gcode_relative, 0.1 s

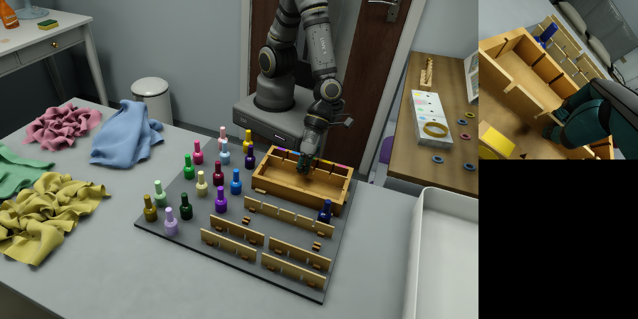R 298 280 832, 5 -2 -100, 98 20 5, 0, tips 12 30 104, 17 42 105, 3 44 105. Base. Camera 948 589 1439, -59 -50 -64, -65 76 1

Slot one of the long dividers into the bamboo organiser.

G91 G1 X-0.2 Y1.1 Z-1.4
